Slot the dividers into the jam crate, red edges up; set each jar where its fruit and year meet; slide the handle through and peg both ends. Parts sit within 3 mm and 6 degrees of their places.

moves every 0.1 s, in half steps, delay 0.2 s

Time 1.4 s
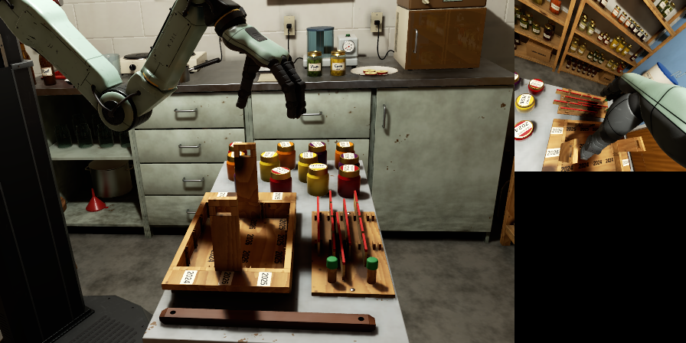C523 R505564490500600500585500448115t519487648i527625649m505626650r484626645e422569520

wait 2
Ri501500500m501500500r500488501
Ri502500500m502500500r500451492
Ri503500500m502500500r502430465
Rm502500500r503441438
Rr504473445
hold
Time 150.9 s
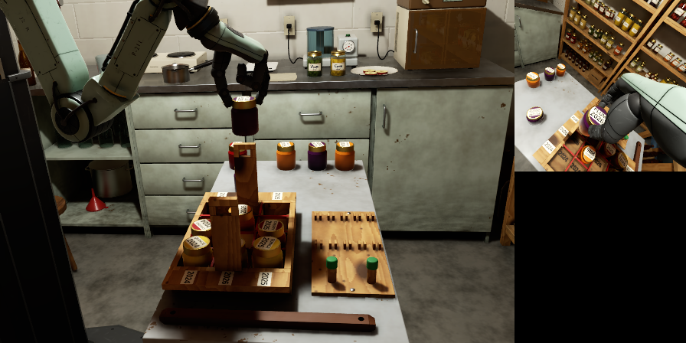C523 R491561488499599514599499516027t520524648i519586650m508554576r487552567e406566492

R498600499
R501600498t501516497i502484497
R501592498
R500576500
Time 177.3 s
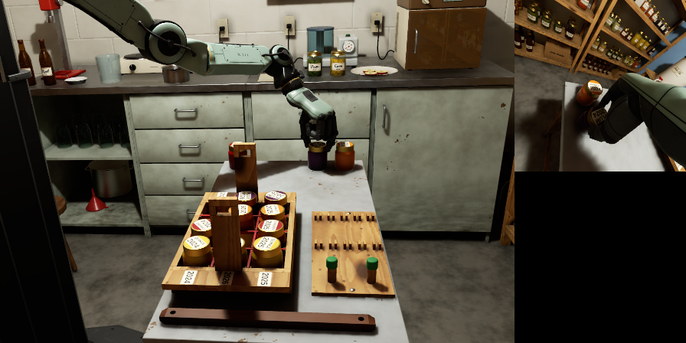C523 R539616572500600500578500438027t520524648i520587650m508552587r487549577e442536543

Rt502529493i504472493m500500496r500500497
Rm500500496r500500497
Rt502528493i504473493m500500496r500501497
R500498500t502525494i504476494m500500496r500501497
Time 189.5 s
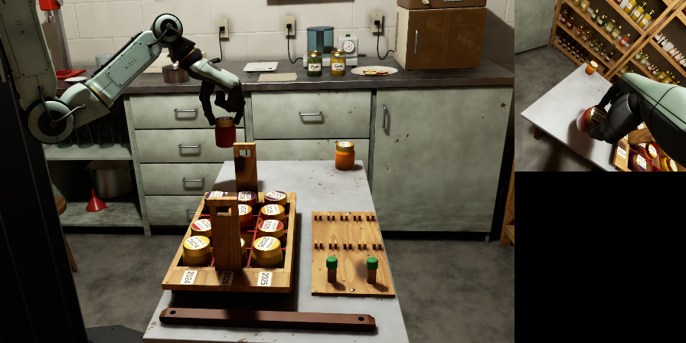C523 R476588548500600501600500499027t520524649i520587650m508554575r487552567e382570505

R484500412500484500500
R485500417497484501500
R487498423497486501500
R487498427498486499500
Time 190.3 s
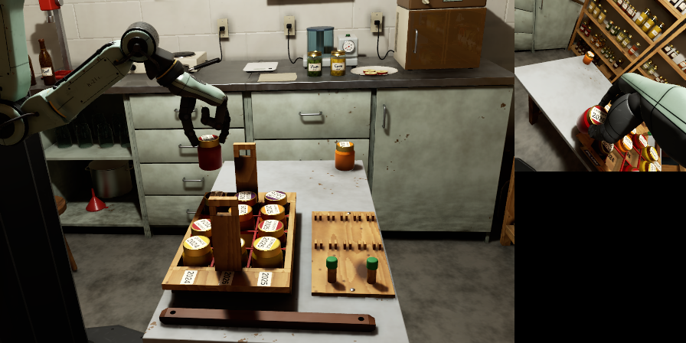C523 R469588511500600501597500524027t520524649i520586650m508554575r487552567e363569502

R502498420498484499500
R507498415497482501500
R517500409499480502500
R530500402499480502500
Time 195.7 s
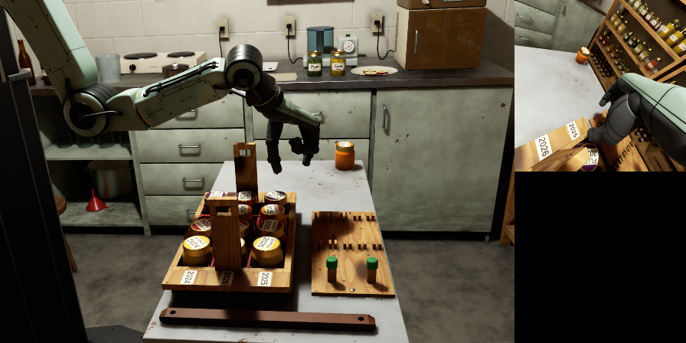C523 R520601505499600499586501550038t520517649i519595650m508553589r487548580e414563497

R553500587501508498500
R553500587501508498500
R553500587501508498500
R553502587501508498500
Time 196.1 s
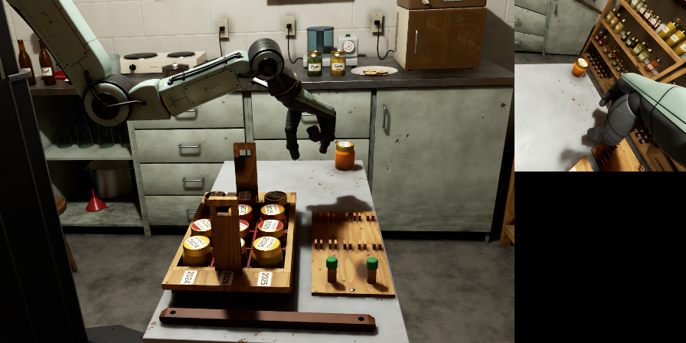C523 R531601525499600500589501545038t520517649i519595650m508553589r487548580e423560504

R553502587501506498500
R551500586499506497500
R552500585499508497500
R554502586501508498500
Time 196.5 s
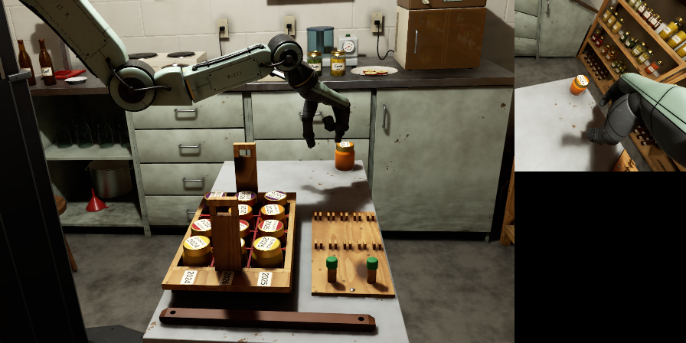C523 R542601542499600500591501541038t520517649i519595650m508553589r487548580e431555510

R551506582501508498500
R546512575501506498500
R536518560501506498500
R527522544
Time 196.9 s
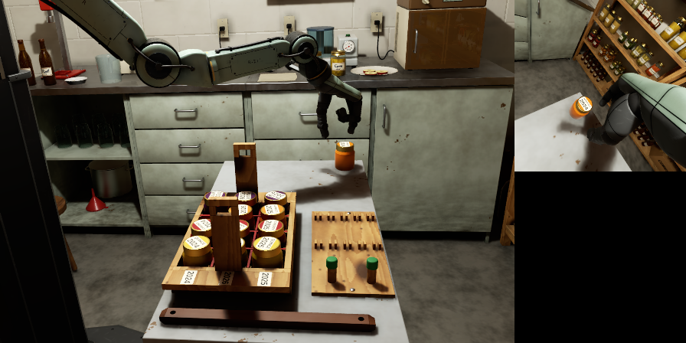C523 R554602563499600500594501535038t520517649i519595650m508553589r487548580e446542523

R515522522
R506518506
R501512498
R501504498
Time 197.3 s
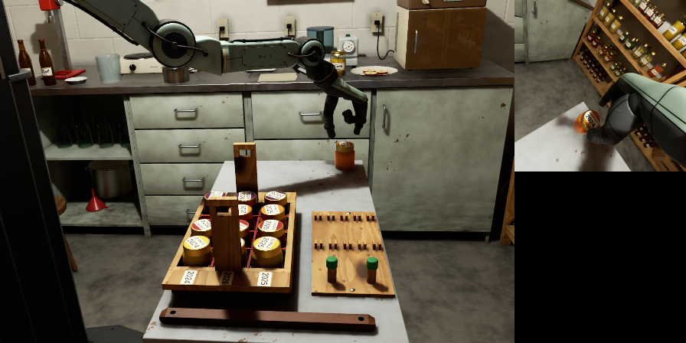C523 R558606569499600500594501533038t520517649i519595650m508553589r487548580e451535527

hold
hold
hold
R501510498500502500500
R501520498
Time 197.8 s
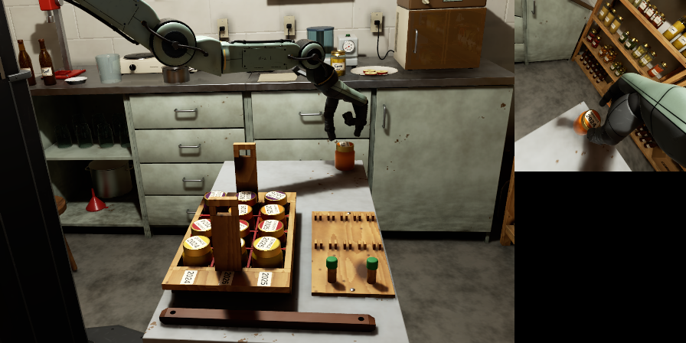C523 R558607569500600500594500533038t520517649i519595650m508553589r487548580e451535527

R500530500
R500534500t500502500i500498500
R500528500t500505500i500495500
R501518498i500495500
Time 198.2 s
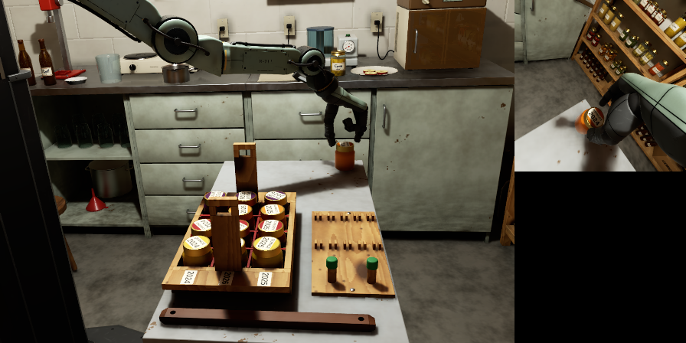C523 R558614569499600500595501533037t520517649i519595650m508553589r487548580e453532528

Rt500504500i500495500
R500500500t500504500i500496500
Rt500501500
Rt501512498i502487498m500500498r500500498
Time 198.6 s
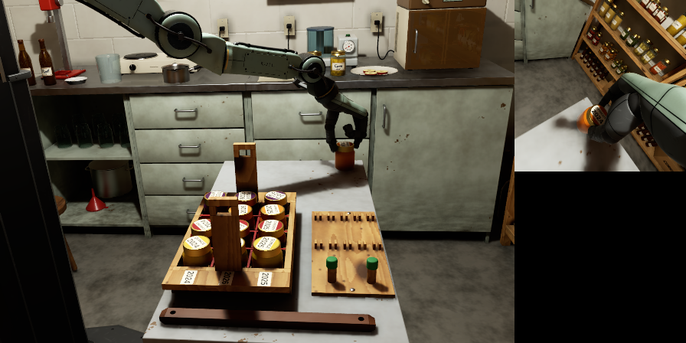C523 R558616569499600500595501533029t520522649i520589650m508553589r487548580e455531528

Rt501522495i503477494m500499496r500500496
Rt502528493i504472492
R498500499m500500496r500500496
Rt502529493i504472492m500500496r500500497
Rt502528493m500500496r500500497
R500500500t502526494i504474493m500500496r500501497
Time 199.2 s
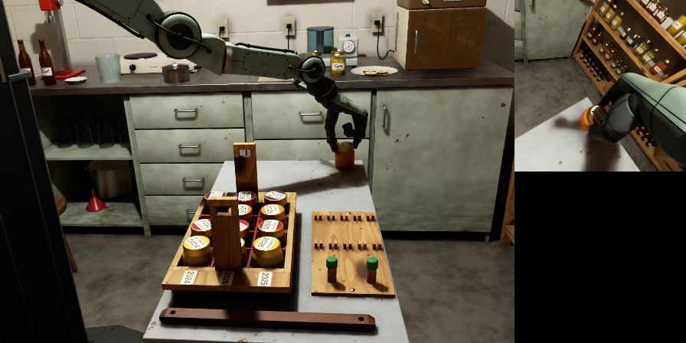C523 R558616569500600500595500533026t520525648i520586650m508552585r487549575e454531528

Rt502524494i504476494m500500496r500501497
R500498500t502522495i504478495m500500496r500501497
R500488500t501521495i503479495m500501497r500501497
R500472500t501520496m500501498
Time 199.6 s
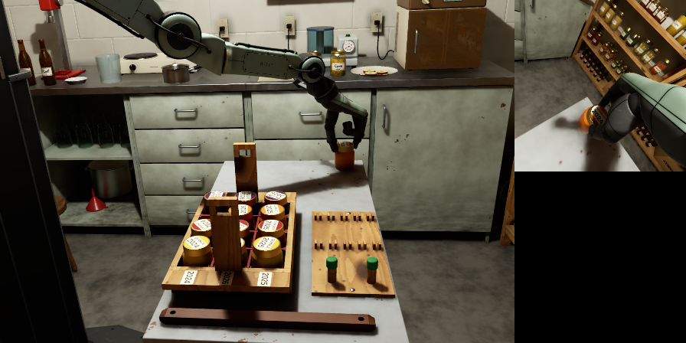C523 R558616569499600500595501533026t520525648i520586650m508552579r487549571e454531528

R500444500i502480495m500501498r500501498
R500422500m500501499r500502499
R500410500i503480496
R497408496
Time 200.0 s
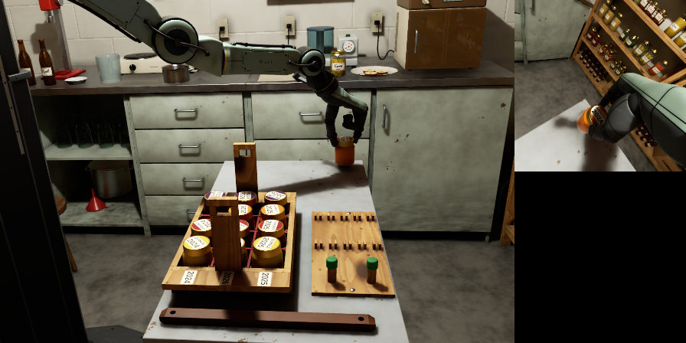C523 R558608569500600500595500532027t520524648i519587650m508553576r487551568e451536527

R492426482500498500500
R481448463t502518497i503481496
R468474437500496500500t501517497i502482496
R458490418500494500500t501516497i502483496
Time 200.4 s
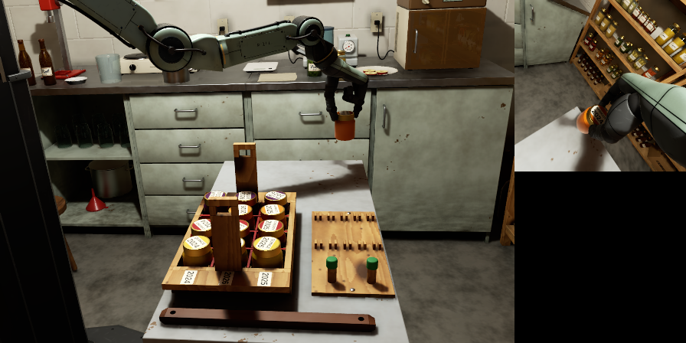C523 R557591568500600500594500533027t520525648i520587650m508554576r487552568e449538526

R452498408499494502500i502484497
R453498406499494502500t501515497i502485497
R453500406
R453500406499496502500
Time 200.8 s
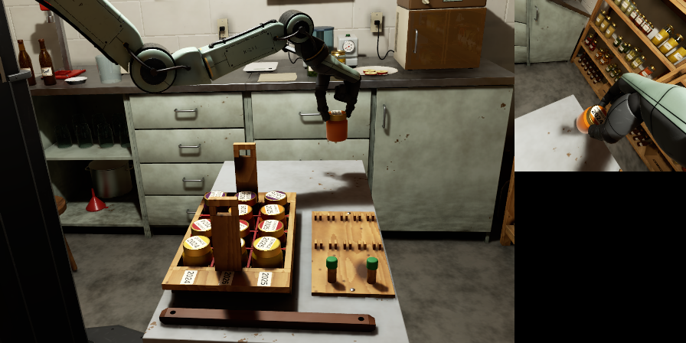C523 R547588549501600500593499537027t520524649i519587650m508554576r487552568e437551514

R453500406499494502500
R453500406499494502500
R453500406501494503500
R453500406501494503500
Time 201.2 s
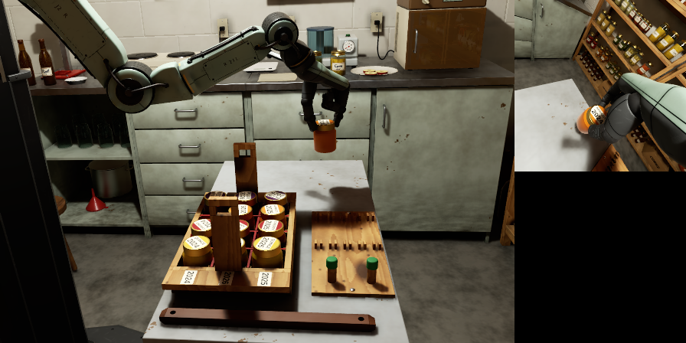C523 R538588531501600500592499540027t520524649i519587650m508554576r487552568e430556507

R451500406499494502500
R450500407499494502500
R446498410499494502500
R443498412499494502500
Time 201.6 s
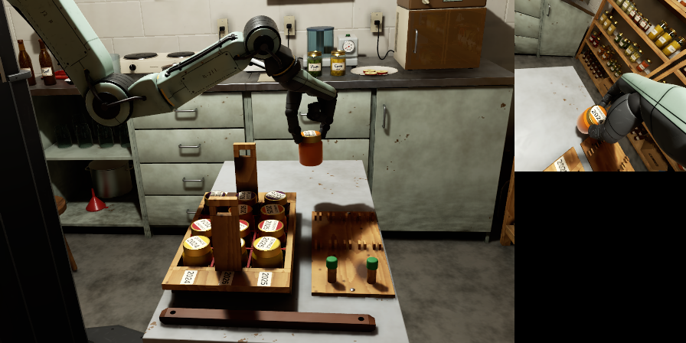C523 R527588510501600500590499544027t520524649i519587650m508554576r487552568e421560499

R434500419499494502500
R425500428499494502500
R416500437499494502500
R411500446499494502500
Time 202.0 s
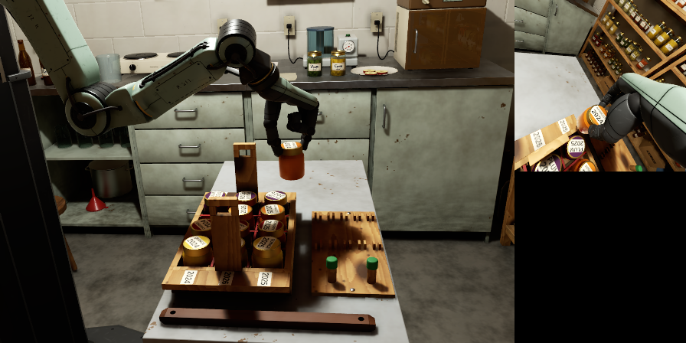C523 R514588491501600500588500548027t520524649i519587650m508554576r487552568e413564493

R405500456499494502500
R402500463501494503500
R404502467501494503500
R410504470499496502500
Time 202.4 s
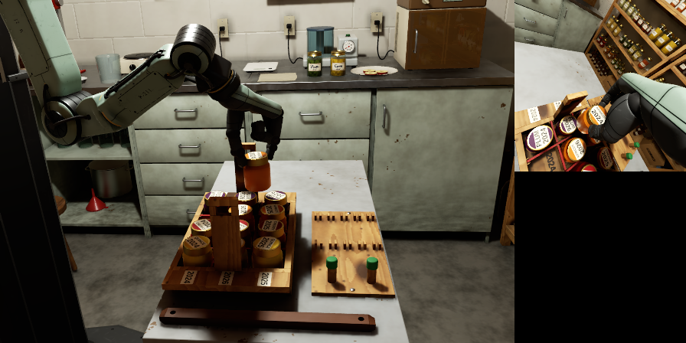C523 R492588478501600500585499553027t520524649i519587650m508554576r487552568e396568493

R425516476499496502500
R445532484
R471546491
R491552495
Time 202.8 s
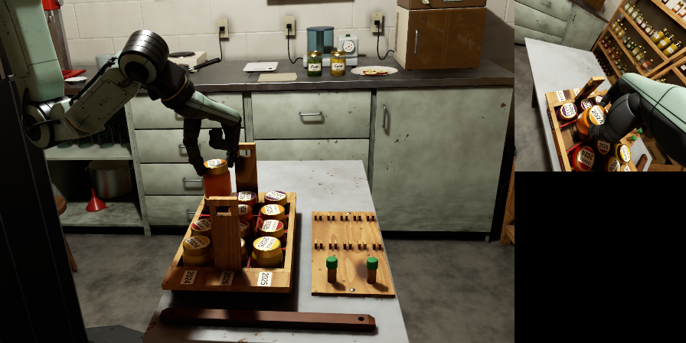C523 R473590473501600500583499556027t520524649i519587650m508554576r487552568e386570497

R499542497
R500526500
R500510500
hold
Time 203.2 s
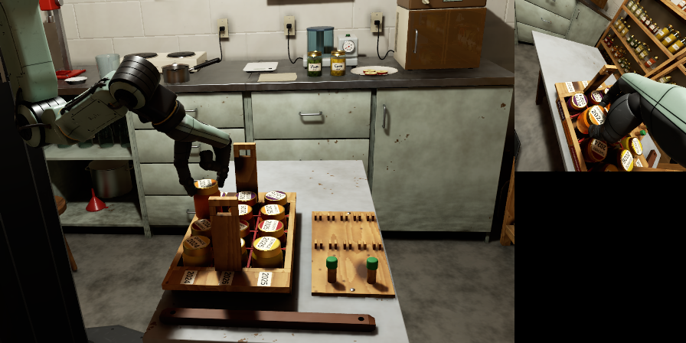C523 R471600472500600500583500556027t520524649i519587650m508554576r487552568e383570499

hold
hold
hold
R503506499500498500500
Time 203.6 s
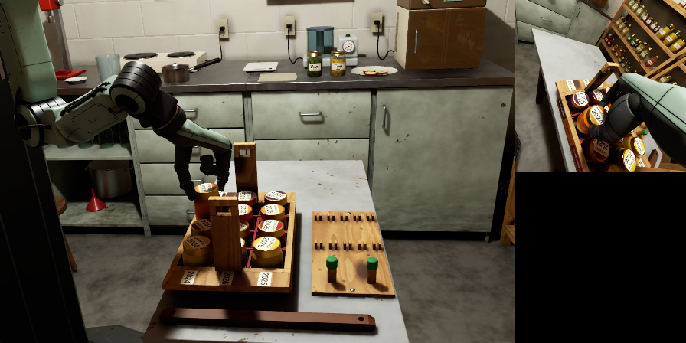C523 R471601472500600500583500556027t520524649i519587650m508554576r487552568e382570499

R504516497
R504528497
R501536498
R500538500
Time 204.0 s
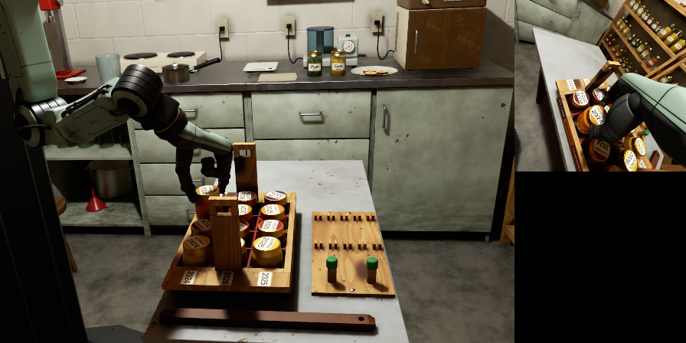C523 R472604471500600500583500556027t520524649i519587650m508554576r487552568e383570499

R500534500500500500500t500512498i502488498
R500524500t500504499i501496499
R500514500t500499500i500501500
R500506500
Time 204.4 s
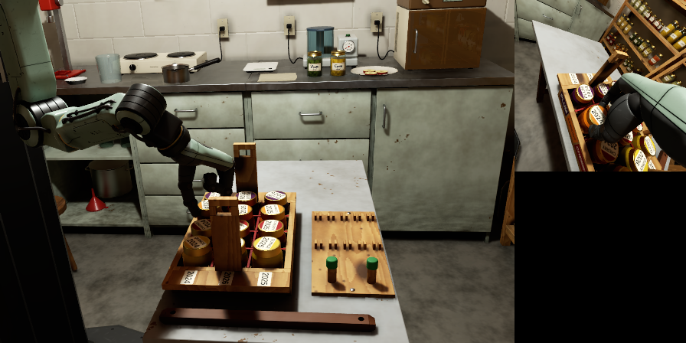C523 R472612471500600500583500556028t520524649i520587650m508554576r487552568e381570500

Rt500499500i500501500
hold
Rt500497500i500502500
Rt500495500i500505500m500499504r500498503
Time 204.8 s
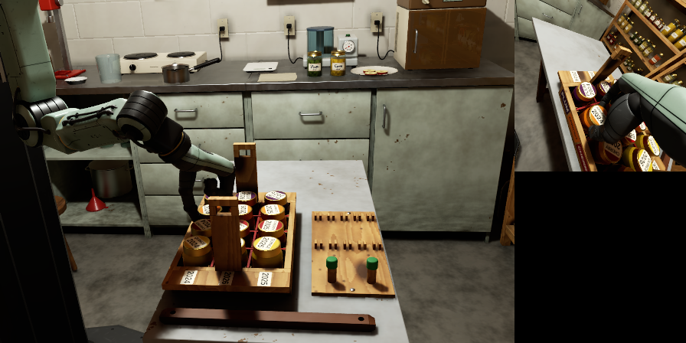C523 R472613471500600500583500556031t520522648i519589650m508554576r487552568e381570500

R500498500t500496500m500499507r500497507
Rt500498500i500503500m500500507r500497508
Rm500500507r500499507
R500498500m499500506r500499505
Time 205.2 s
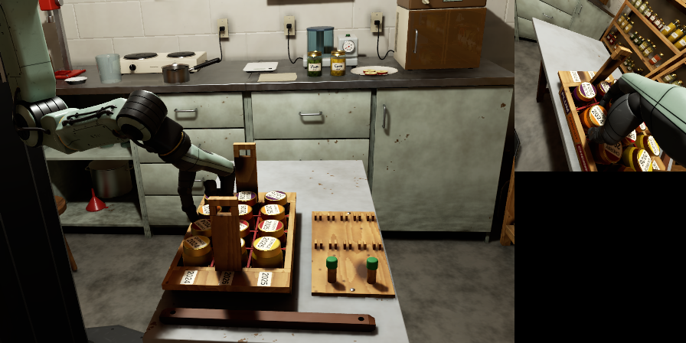C523 R472613471500600500583500556036t519518648i519594650m508553581r487549573e381570500

R501490498500502500500m499499505
R505478496500506500500t500501500r500500502
R513468489500512500500m500500502
R517464484500516500500
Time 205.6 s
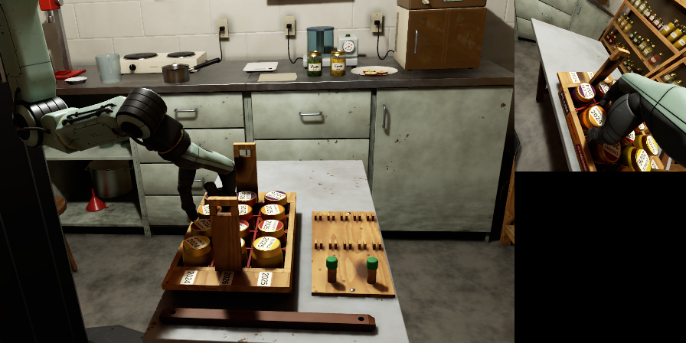C523 R472611471500600500584500555036t520518649i519594650m507552589r487548579e382570500

R516472488500514500500
R511484492500510500500
R505494496
hold
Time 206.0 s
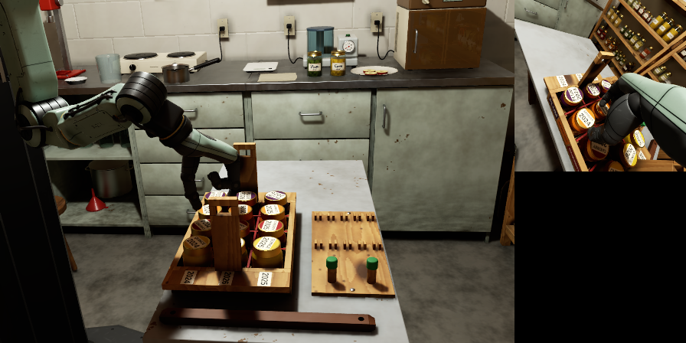C523 R475605468500600500589500546036t520519649i519594650m508553590r487549580e383570499

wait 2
Rt500497501i501504501m500500505
Rt500487502i503514502m499503523
Rt500479501i506523500m498527548
Rt500477499i508521499m500564552
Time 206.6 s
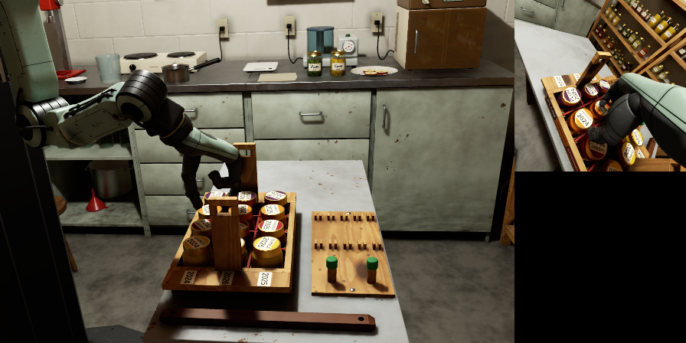C523 R476605468500600500589500545037t519518649i520595650m508552591r487549580e384570498

Rt500481497i507516498m501561534
Ri505508498m502545510
Ri503504499m501519500
hold
